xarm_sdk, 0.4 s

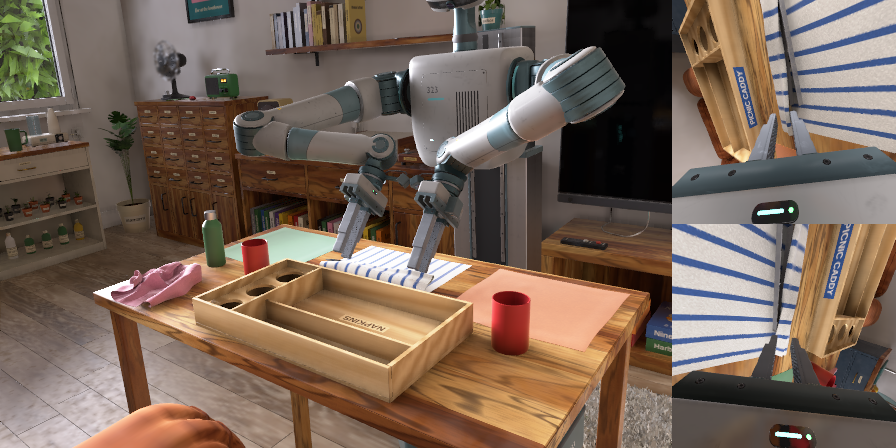R 524 -101 43, 64 0 -77, 77 0 64, 25. L 526 99 43, 64 0 -77, -77 0 -64, 25. Base. Camera 1449 682 460, -73 -63 -28, -64 77 -6
right.set_servo_cartesian([523.8, -101.1, 42.9, 140.2, 0.0, 90.2])
right.set_gripper_position(167)
left.set_servo_cartesian([526.3, 98.8, 42.8, -140.3, 0.0, -90.2])
left.set_gripper_position(166)
base.move(0.0, 0.0, 0.0)

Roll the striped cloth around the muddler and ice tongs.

right.set_servo_cartesian([514.6, -100.6, 44.0, 144.7, -0.2, 89.8])
right.set_gripper_position(267)
left.set_servo_cartesian([517.2, 98.9, 45.2, -144.6, -0.2, -90.2])
left.set_gripper_position(266)
base.move(0.1, 0.0, 0.0)
